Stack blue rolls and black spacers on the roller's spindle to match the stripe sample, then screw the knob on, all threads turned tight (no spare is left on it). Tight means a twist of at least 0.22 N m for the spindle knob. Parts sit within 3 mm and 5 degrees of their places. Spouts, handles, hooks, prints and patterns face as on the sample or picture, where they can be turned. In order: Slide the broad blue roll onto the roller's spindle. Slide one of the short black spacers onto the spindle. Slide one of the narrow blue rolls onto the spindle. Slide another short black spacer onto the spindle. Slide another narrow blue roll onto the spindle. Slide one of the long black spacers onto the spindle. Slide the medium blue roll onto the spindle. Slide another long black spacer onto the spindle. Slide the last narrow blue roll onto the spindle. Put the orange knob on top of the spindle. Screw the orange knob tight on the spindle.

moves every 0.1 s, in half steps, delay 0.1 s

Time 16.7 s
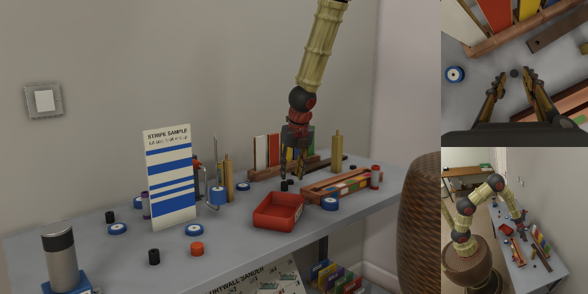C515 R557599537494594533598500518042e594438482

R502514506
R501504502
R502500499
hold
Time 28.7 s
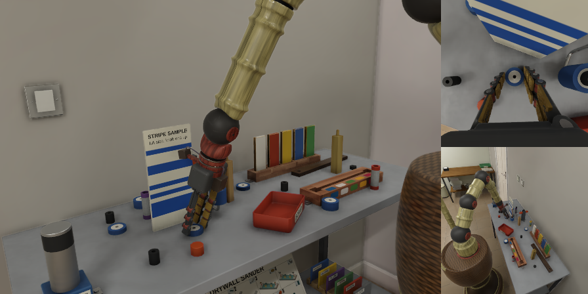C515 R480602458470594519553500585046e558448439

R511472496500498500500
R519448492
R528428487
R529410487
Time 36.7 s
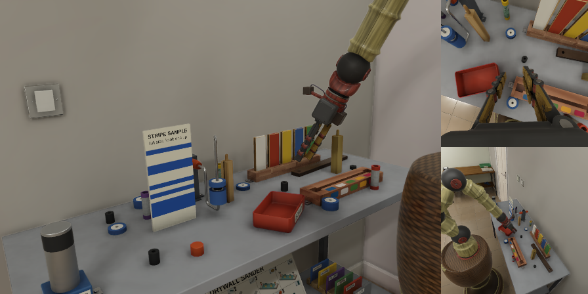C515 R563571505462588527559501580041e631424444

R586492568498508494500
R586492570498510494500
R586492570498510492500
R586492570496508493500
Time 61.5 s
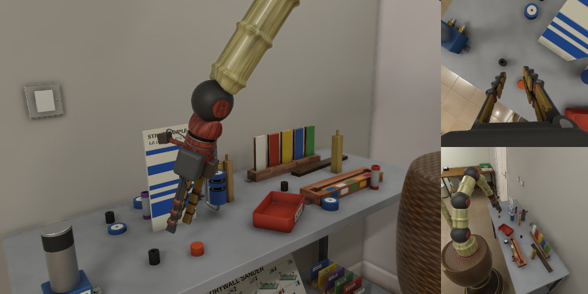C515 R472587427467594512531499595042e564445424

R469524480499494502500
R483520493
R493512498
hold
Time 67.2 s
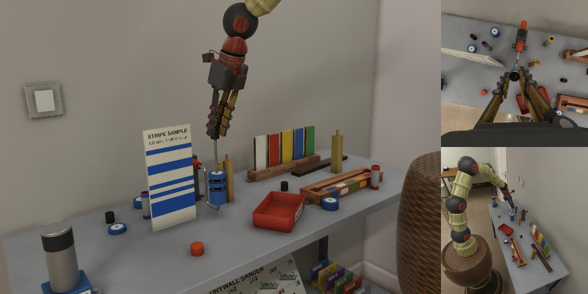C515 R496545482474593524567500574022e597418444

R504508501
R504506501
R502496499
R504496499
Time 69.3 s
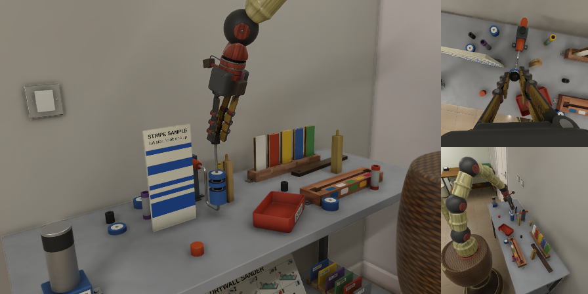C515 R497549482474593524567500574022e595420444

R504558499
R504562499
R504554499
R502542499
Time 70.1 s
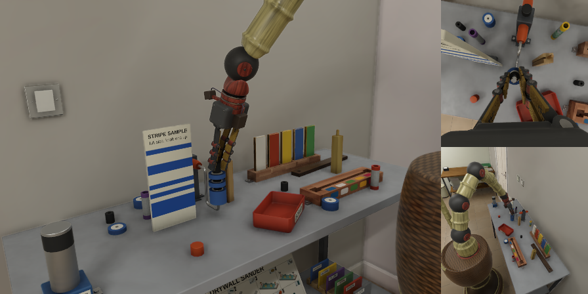C515 R496569482474593524567500574022e585428447

hold
hold
R502498499500500500515
hold
hold
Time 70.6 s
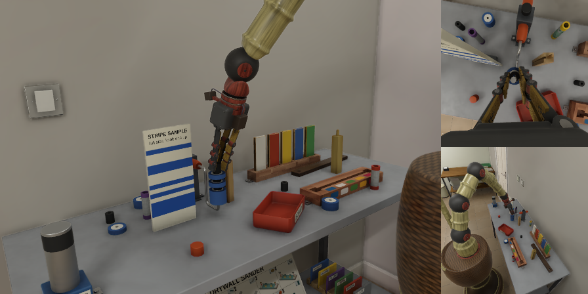C515 R496570482474593524567500574022e585428447

hold
hold
hold
hold
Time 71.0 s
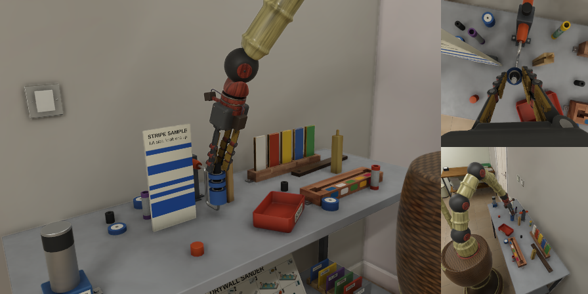C515 R496570482474593524567500574037e584428447

hold
R506482498
R505464496
R506436494501498502500
R508414493
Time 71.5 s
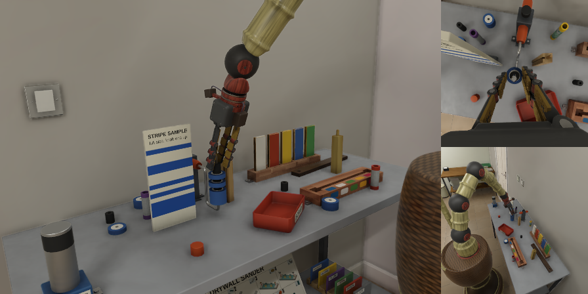C515 R497565482474593524567500574037e589425446

R505396494500496500500
R497390497
R480390502500496500500
R464398507500496500528
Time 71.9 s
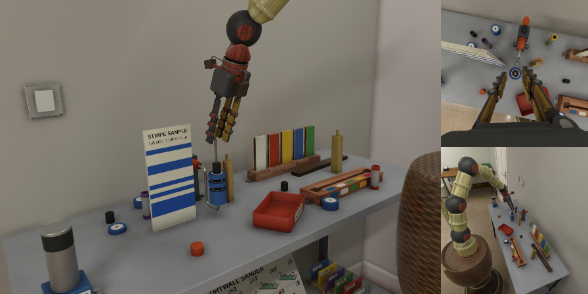C515 R497546481472593524565500576037e597418443

R446420514
R430448524
R414482533500498500500
R404506536
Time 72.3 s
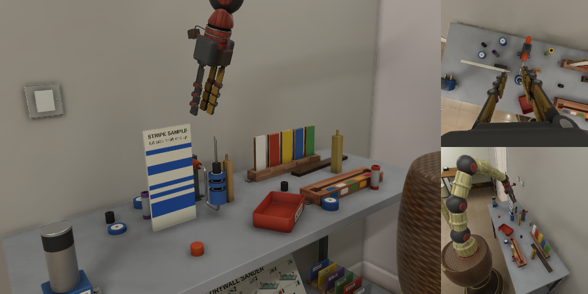C515 R486529483472593523564500577037e596418444

R405526538501498502500
R409540536
R418554533501498502500
R423564530
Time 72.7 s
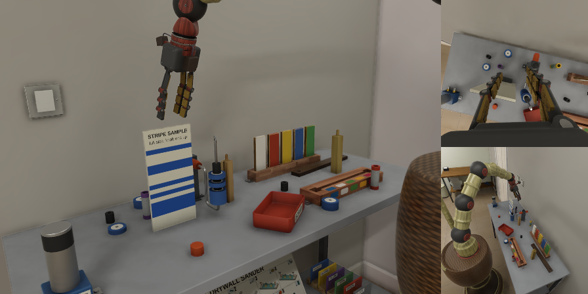C515 R462536492473594522563500578066e573434451

R433576527503498503500
R442586524
R454594520501498504500
R462600518501496504500
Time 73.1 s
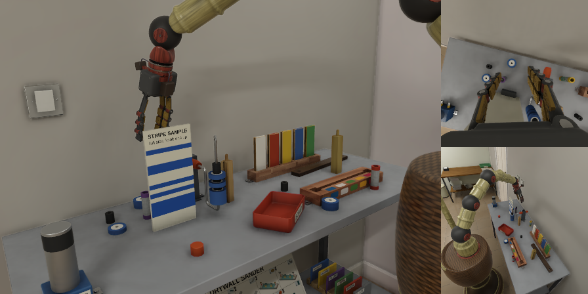C515 R447554498472593523562499579065e559450456

R473604515
R480606510501498504500
R487600506
R495590504501498502500
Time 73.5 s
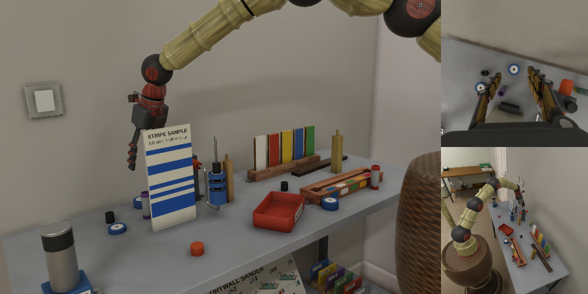C515 R440574500471593522560500580065e552462458

R500572500
R502556499
R504536499
R504520501501498502500
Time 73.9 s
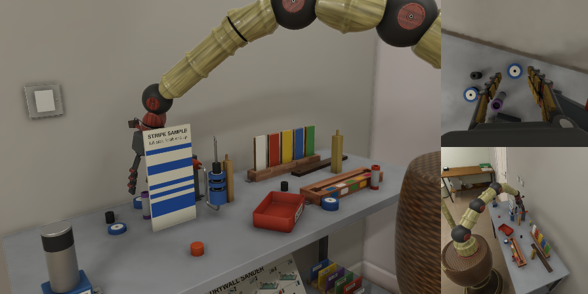C515 R439592501471593522560500580066e547474460

R504508501
hold
hold
hold
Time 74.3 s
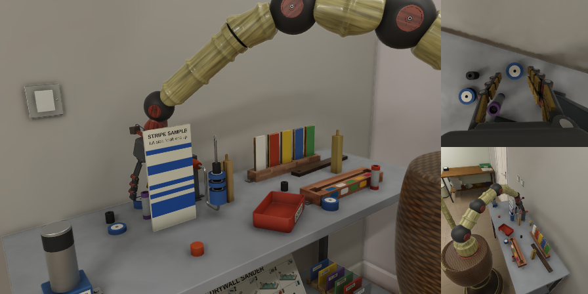C515 R439594501470593522559500581065e547475460

hold
R501504502
R497514505
R496524507
R494524508500500500476
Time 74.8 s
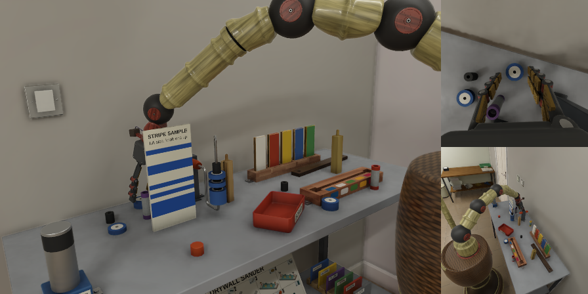C515 R438598502470593522559500581065e546478461

R495520506
R497510503
hold
hold
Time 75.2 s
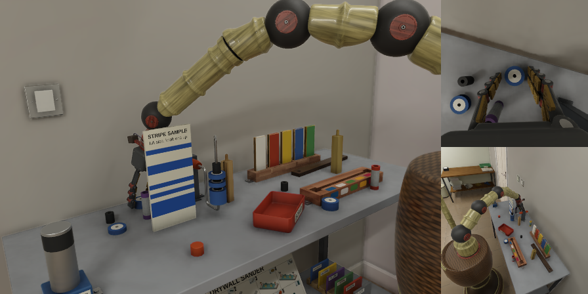C515 R437601503470593522559500581065e545482461

hold
hold
hold
hold
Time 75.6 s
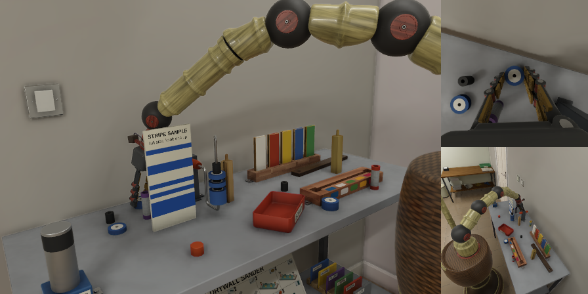C515 R437601503470593522559500581046e545482461

R504482499501502502500
R504464499501502502495
R506432500
R511410501500502500500
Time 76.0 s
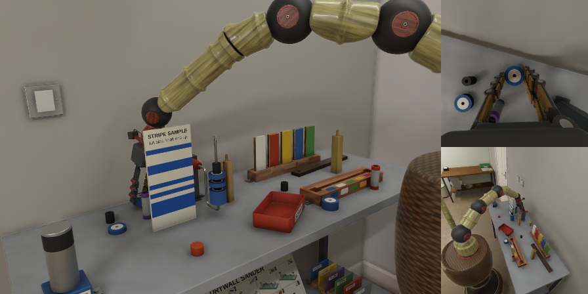C515 R437594503470593523560500580046e547477461

R518392503499504498500
R525388505499506498500
R534386508499506498500
R545390509500506500500
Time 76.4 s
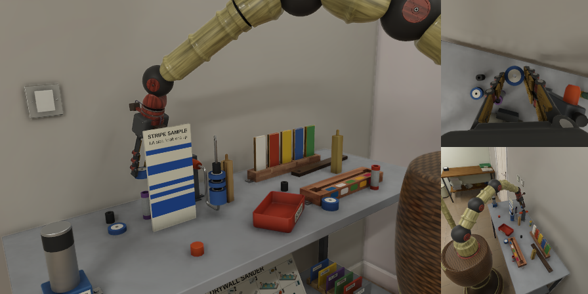C515 R442571504471593524563500578046e554461459

R558398512500506500500
R571406514499508498500
R581416513499510498500
R588422507499510498500
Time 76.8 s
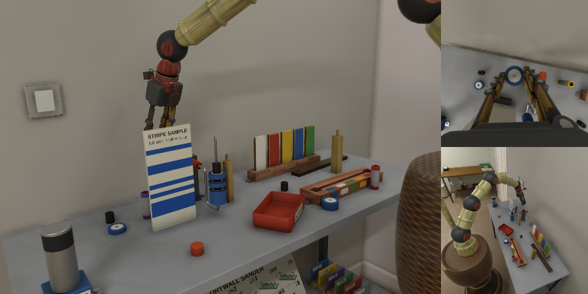C515 R453553506471592525566500575046e563447458

R594428494499508498500
R597432481
R595444462499504498500
R591452449
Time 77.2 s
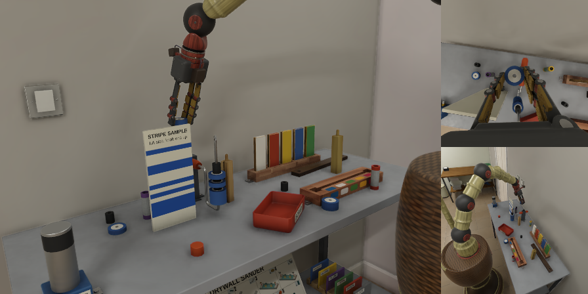C515 R473539504472592526569501572046e580430454

R585464436499498496500
R578476428499496496500
R566492429499496498500
R553508440499496498500
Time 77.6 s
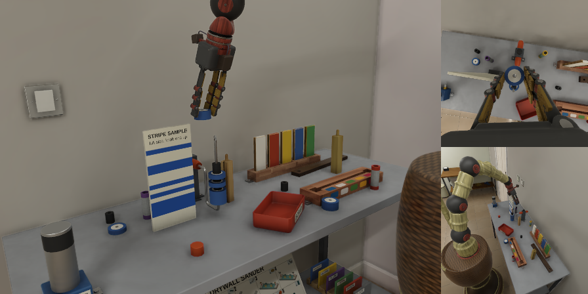C515 R492533488472592526568500573046e599417444

R536528460
R520540477498498499500
R509536489
R507520496
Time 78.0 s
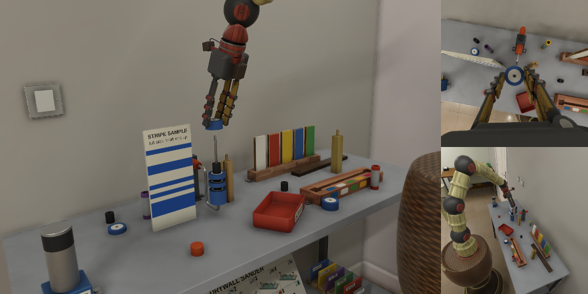C515 R496540482473593525567500574046e600417443

R506504498
hold
hold
hold
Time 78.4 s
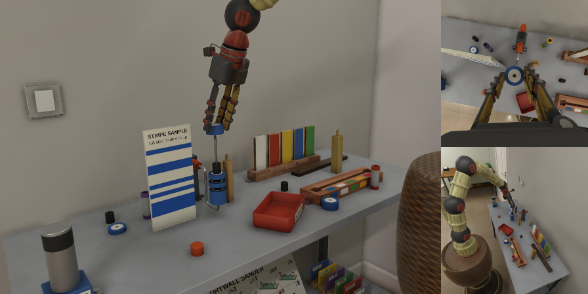C515 R497541482472593525567500574046e600417443

hold
R502498501
R502500501
R502504501
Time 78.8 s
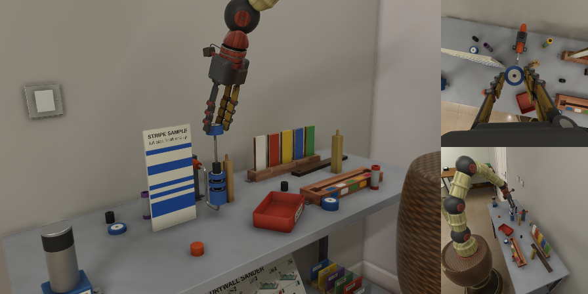C515 R497542482473593525567500574046e600418443

R504506499
R504508499
R504508499
R504508499
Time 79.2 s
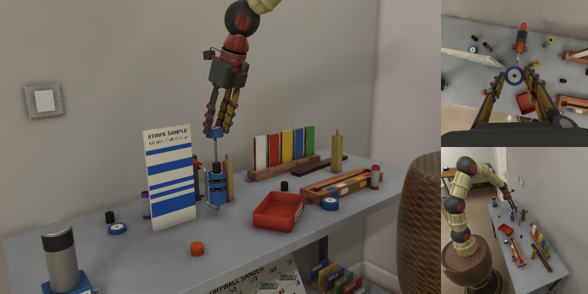C515 R497544482472593525567500574046e599418443

R504508499
R504508501
R502508501
R502506499
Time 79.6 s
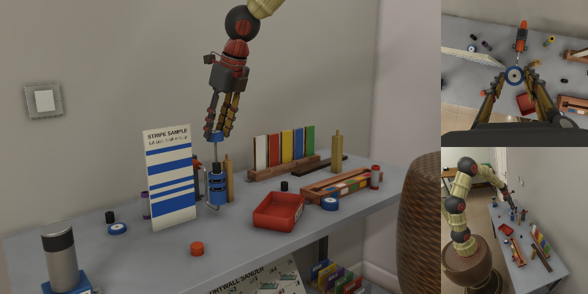C515 R497547482473593525567500574046e598419443

hold
hold
R504504501
R504516501
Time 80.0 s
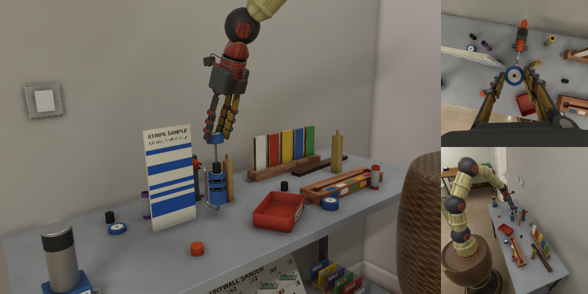C515 R497548482473593525567500574046e597419443

R504534501
R502546499
R502548499
R504542499
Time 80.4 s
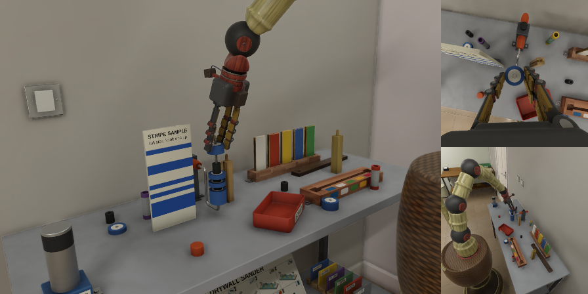C515 R497556482473593525567500574046e593422444

R504528499
R504516499
hold
R504498501
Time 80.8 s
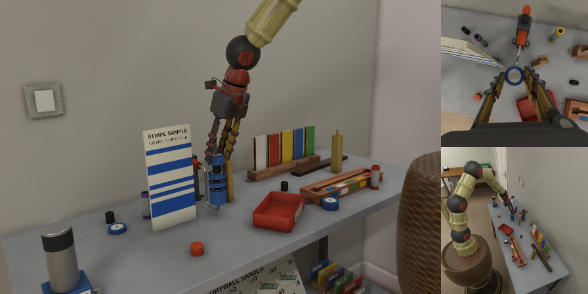C515 R497562482472593525567500574046e589425445

hold
hold
R504498499500500500515
hold
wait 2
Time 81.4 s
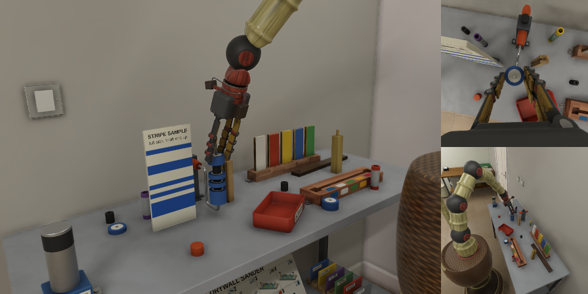C515 R497562482472593525567500574046e589425445

hold
R502496501
hold
hold
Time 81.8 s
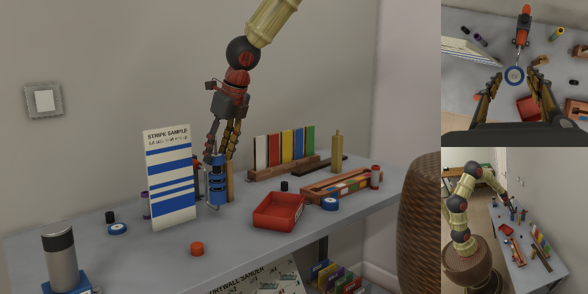C515 R497563482472593525567500574061e589425445

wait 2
R512494492
R525494486
R545496482501504502500
R566500484500506500481
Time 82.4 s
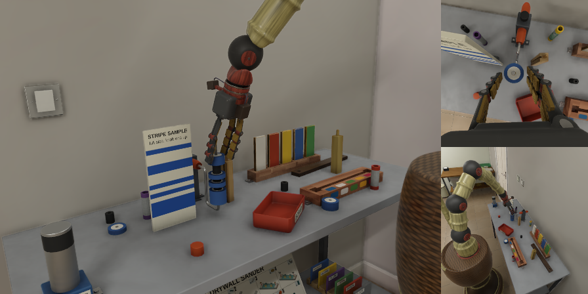C515 R499562480473593525567500574061e591424445

R582508502500512500500e527488498
R589520523500518500500e521492508
R584528543499520498500
R580534555499522496500
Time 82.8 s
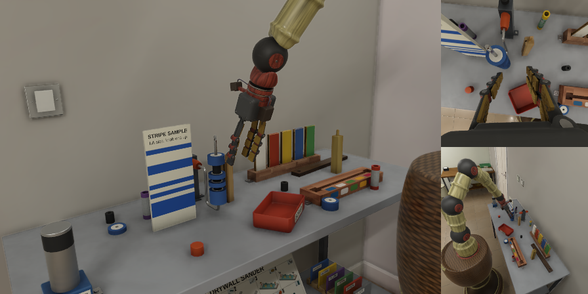C515 R517566482475593527575501567053e599421445

R572532564499522498500
R571534568499524498500
R567534569499526498500
R565536570499526498500
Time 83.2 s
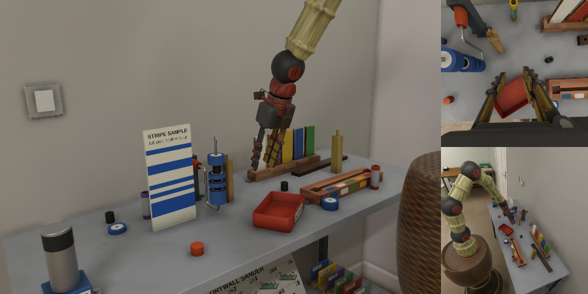C515 R531573494480593529584501555042e601423450

R563538571499524498500
R559540570500524500500
R550540562502522499500
R543538552501518498500
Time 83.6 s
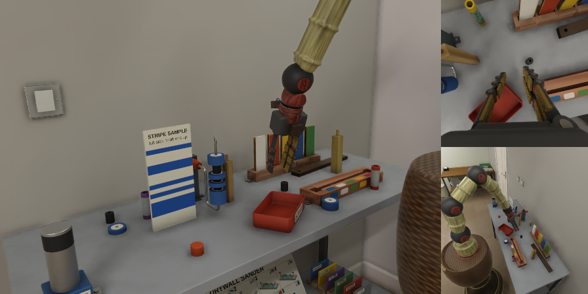C515 R545584512487594531593501537042e601430461

R531532541499514498500
R520528530500510500500
R510520520
R507512508502502499500
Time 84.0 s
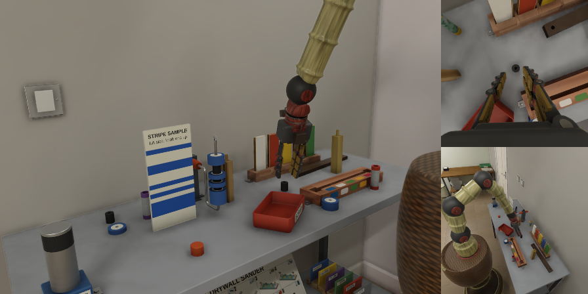C515 R551591520491594531596500528042e599436466

R503504503
hold
hold
hold
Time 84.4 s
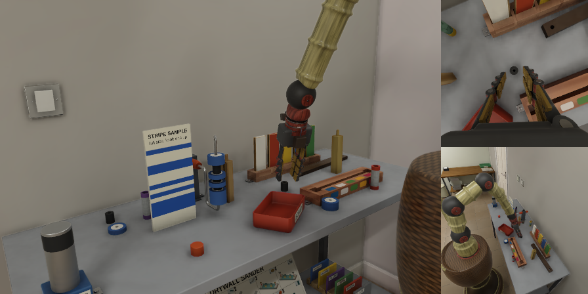C515 R551593520491594532596500527042e599437467

hold
R501506504
R500518508
R499530511
R498534513500500500475
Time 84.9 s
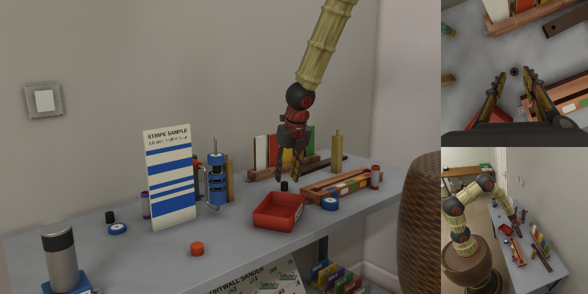C515 R550596522491594532596500527042e597440469

R499526511
R500514506501500502500
hold
hold
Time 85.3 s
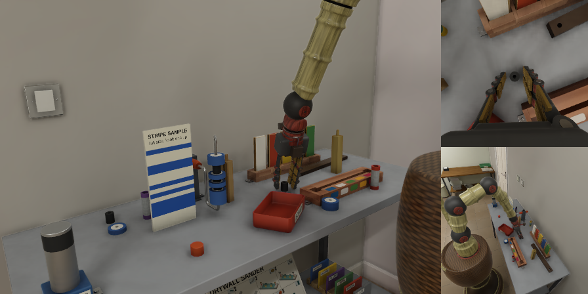C515 R550601524491594532596500527038e596444470

hold
R502498499
hold
hold
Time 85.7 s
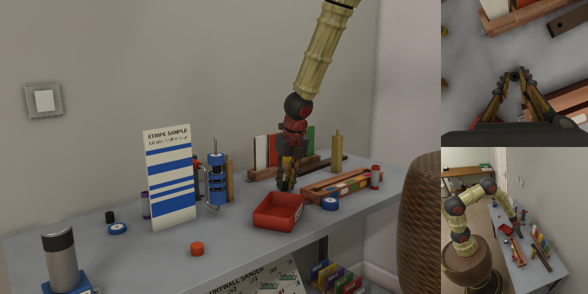C515 R550601524491594532596500527023e596444470

R502488499
R499472496
R491448490500496500500
R482430482500492500500
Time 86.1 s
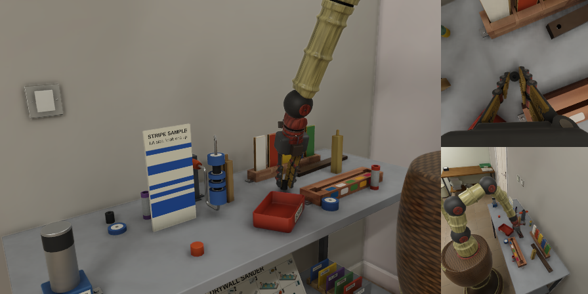C515 R549599524491594532596500527022e596442469

R469418474500488500500
R458416465498484499500
R450418459498482499500
R444424454498480501500
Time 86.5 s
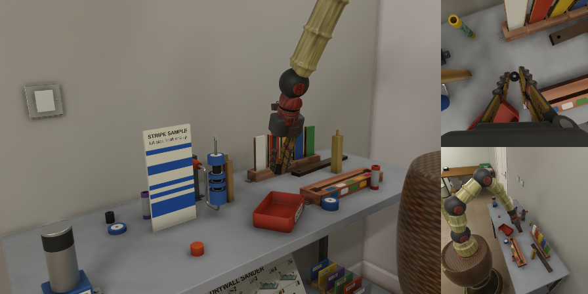C515 R541580517488594531593500537022e598427462

R442428453498480501500
R441430451500480500500
R439432450500480500500
R436432448498480501500
